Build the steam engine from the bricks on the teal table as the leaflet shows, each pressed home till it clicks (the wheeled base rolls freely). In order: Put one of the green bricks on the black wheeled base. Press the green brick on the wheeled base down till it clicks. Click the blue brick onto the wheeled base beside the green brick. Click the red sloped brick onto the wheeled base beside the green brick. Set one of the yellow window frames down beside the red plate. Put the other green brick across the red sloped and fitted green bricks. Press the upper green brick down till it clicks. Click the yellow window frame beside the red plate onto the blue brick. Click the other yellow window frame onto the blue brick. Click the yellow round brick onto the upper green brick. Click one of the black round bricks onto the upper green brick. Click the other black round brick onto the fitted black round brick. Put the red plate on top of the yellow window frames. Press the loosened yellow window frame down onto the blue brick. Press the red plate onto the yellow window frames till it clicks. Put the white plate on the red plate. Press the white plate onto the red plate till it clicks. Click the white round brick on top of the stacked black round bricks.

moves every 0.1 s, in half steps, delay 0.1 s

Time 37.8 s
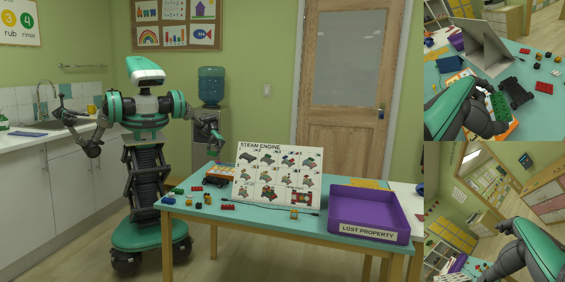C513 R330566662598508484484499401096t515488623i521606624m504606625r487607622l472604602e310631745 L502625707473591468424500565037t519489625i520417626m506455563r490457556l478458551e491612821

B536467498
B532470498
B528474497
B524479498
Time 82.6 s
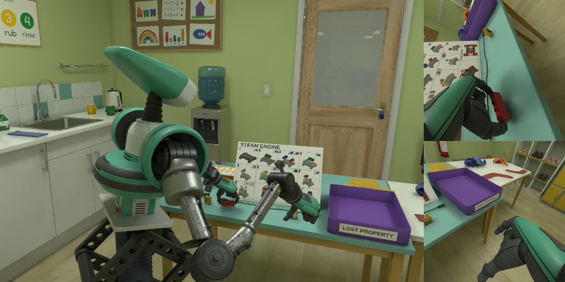C513 R578626506499591542600500503055t515496624i515590625m506543575r490540566l478539560e500615423 L519653600501592539400500501038t515490625i514418625m506455563r490458556l478458551e419615620

R510514598503510499500i500489500 L492450525475472499500e499486513
R515514601503510499500t500503498i500496500 L489456531475472499500
R520514602502510501500t500508499i500496500 L488462537474472497500
R518514601502510501500t500511500i500498500 L488464541475470495500
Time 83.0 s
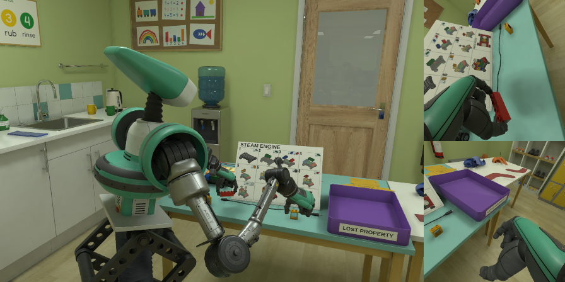C513 R580629526502590543600500496041t515505624i515580626m506543575r490540566l479539560e510620437 L517644605496598521402500481038t515490625i514418625m506455563r490458556l478458551e418613623

R518514601503510499500t500504500i500494499m500500499l500500499 L485468545476470493500
R518514601503510499500t501515499i502482497m500500497r500500498l500500498 L483472548476470493500t501457488r500499499
R518514601503510499500t500502500i500501500m500501500r500500499l500499500 L481476549476472490500
R518516601503510499500t499500500m500500501 L479476548477472489500
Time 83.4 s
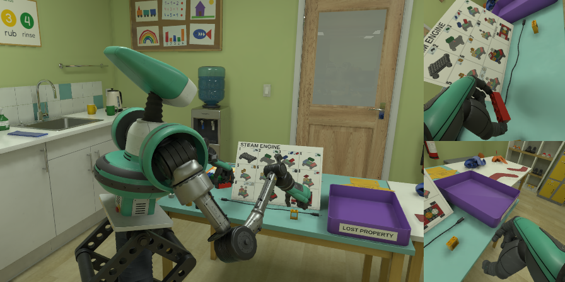C513 R585633550505589544599500488022t516519624i516569624m506543573r490540565l478539559e518624463 L514637615500600500409500458038t514490624i514418625m506455563r490457556l478458550e411608625

R519520599503510499500t499496500r500500501 L477476544478472487500
R517524598503510499500 L474478540479470488500
R515528590503512499500e516478572 L472478539479470488500
R512534574503512499500e526470550 L473478538480472486500
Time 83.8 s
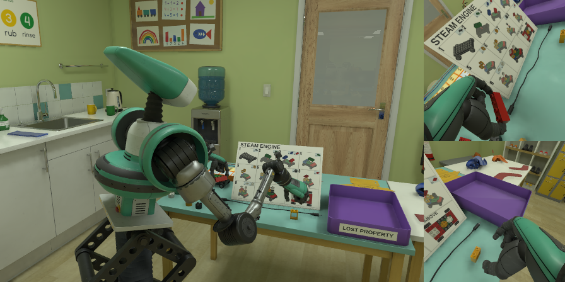C513 R588636568508589545598500482030t515515624i515578625m506543574r490540566l478539560e520622477 L510633622509599487418500442038t513490624i514418625m506455563r490457556l478458550e403605625

R511538545503510499500e523476525 L474478536480472483500
R506538517502506501500e507492508 L477478535481470482500
R502524501502504501500 L478474534483470481500
L479474532485474482500t505457488
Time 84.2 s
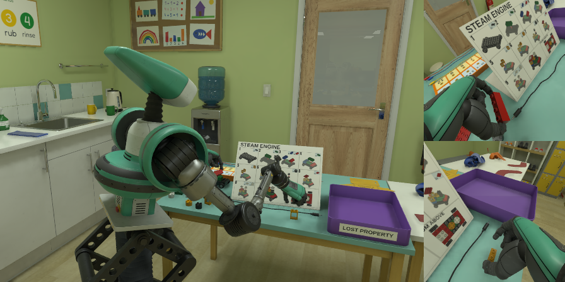C513 R590644576511588545597500476030t515516624i515578625m506543574r490540566l478539560e524618485 L505628630525594477432500426038t513490624i514418625m506455563r490457556l478458550e394605622

L487484522490484489500
L495494509
L500500500500498500500
L501500498
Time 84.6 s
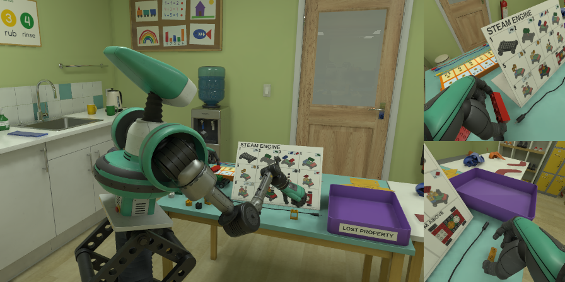C513 R590644576511588546597500475030t515516624i515578625m506543574r490540566l478539560e523618484 L503625633534590474440500420038t513490624i514418625m506455563r490457556l478458550e390608617

hold
R501502498
R501514494
R502528489498502499500
R502536489
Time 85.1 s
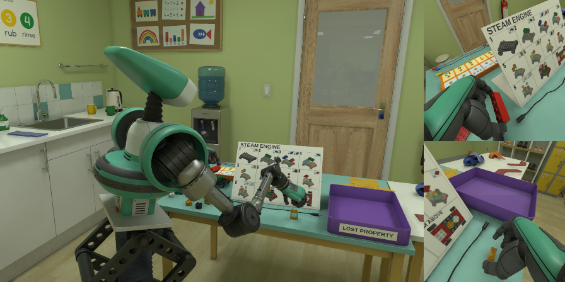C513 R590645576511588546597500476030t515516624i515578625m506543574r490540566l478539560e523619484 L503625633534590474440500420038t514490624i514418625m506455563r490457556l478458550e391608617

R500534496
R498528499
R497520501
R500510500
